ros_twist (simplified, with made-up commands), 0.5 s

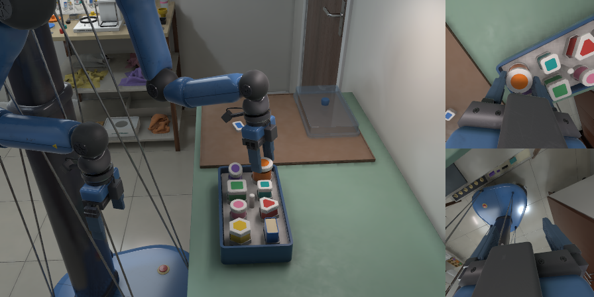R 151 -221 91, 0 0 -100, 0 -100 0, 94. L 472 61 103, 13 -5 -99, -37 -93 0, 55. Base. Camera 607 -883 793, -21 80 -56, 97 23 -3

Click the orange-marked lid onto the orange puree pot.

right_twist: {linear: {x: 0.000, y: 0.000, z: 0.000}, angular: {x: 0.00, y: 0.00, z: 0.00}}
right_gripper: {position: 0.094}
left_twist: {linear: {x: -0.001, y: 0.000, z: -0.033}, angular: {x: 0.00, y: 0.00, z: 0.00}}
left_gripper: {position: 0.044}
cmd_vel: {linear: {x: 0.000, y: 0.000}, angular: {z: 0.000}}
